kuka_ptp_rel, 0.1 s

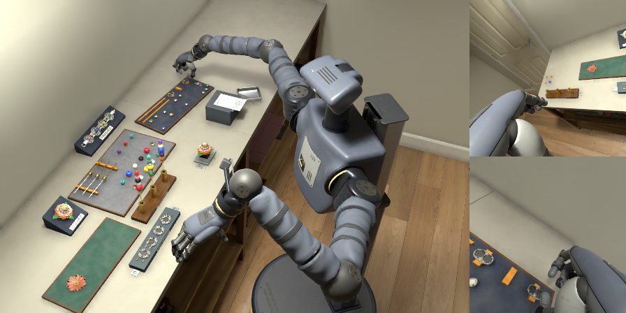R joints 83 96 -101 52 102 -37 1, 342 -854 47, 3 -2 -100, 69 -72 4, 14, tips 18 27 106, 18 67 108, 7 44 74, -10 40 66, -22 39 60. L joints 110 57 -68 98 82 -99 39, 531 300 374, 0 0 -100, -100 0 0, 96, tips 15 12 123, 21 -106 124, 4 -106 125, -13 -107 122, -28 -104 102. Torso joints 659. Base. Camera 676 1073 1420, -20 -69 -69, -96 27 1

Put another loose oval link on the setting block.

R: PTP_REL {A1 -0.81, A2 -0.28, A3 -0.93, A4 0.13, A5 0.22, A6 1.33, A7 1.00}
R: GRIP(14.0)
